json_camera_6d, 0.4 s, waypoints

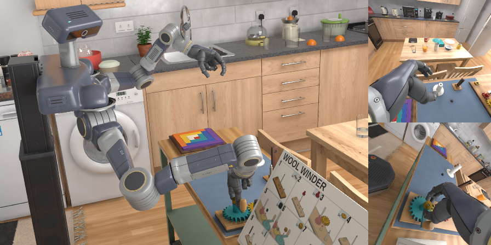R 157 231 1338, 7 94 35, -7 -34 94, 26, tips 14 26 124, 24 67 125, 6 67 125, -10 40 62, -22 39 56. L 118 -190 1698, 33 90 -29, -90 21 -37, 50, tips 15 -15 124, 24 -79 125, 6 -80 125, -10 -40 66, -22 -39 59. Base. Camera 782, -7 -93 -35
{"right": {"position": [0.157, 0.231, 1.338], "rotation": [-0.995, 0.089, -0.045, -0.073, -0.342, 0.937], "gripper": 0.026, "thumb": [0.014, 0.026, 0.124], "index": [0.024, 0.067, 0.125], "middle": [0.006, 0.067, 0.125], "ring": [-0.010, 0.040, 0.062], "little": [-0.022, 0.039, 0.056]}, "left": {"position": [0.118, -0.190, 1.698], "rotation": [0.270, -0.389, -0.881, -0.905, 0.211, -0.371], "gripper": 0.050, "thumb": [0.015, -0.015, 0.124], "index": [0.024, -0.079, 0.125], "middle": [0.006, -0.080, 0.125], "ring": [-0.010, -0.040, 0.066], "little": [-0.022, -0.039, 0.059]}, "base": [0.000, 0.000, 0.000]}

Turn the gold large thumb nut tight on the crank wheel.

{"right": {"position": [0.158, 0.230, 1.339], "rotation": [-0.975, 0.138, -0.176, -0.213, -0.327, 0.921], "gripper": 0.026, "thumb": [0.015, 0.026, 0.124], "index": [0.024, 0.068, 0.125], "middle": [0.006, 0.067, 0.125], "ring": [-0.010, 0.039, 0.065], "little": [-0.021, 0.039, 0.059]}, "left": {"position": [0.117, -0.191, 1.698], "rotation": [0.269, -0.389, -0.881, -0.905, 0.211, -0.370], "gripper": 0.050, "thumb": [0.015, -0.015, 0.124], "index": [0.024, -0.079, 0.125], "middle": [0.006, -0.079, 0.125], "ring": [-0.010, -0.040, 0.066], "little": [-0.021, -0.039, 0.059]}, "base": [0.000, 0.000, 0.000]}
